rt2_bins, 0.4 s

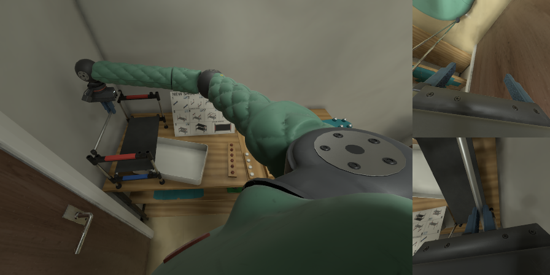R 898 -55 1121, -2 1 -100, 53 85 0, 11. L 155 300 696, 49 -6 -87, 21 98 5, 110. Base. Head -38 50. Camera 119 -45 1653, 50 -40 -77, -62 -79 0

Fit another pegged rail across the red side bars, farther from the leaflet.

0 128 128 123 128 128 128 255 128 128 128 128 128 128 0 128 128 128 128 128
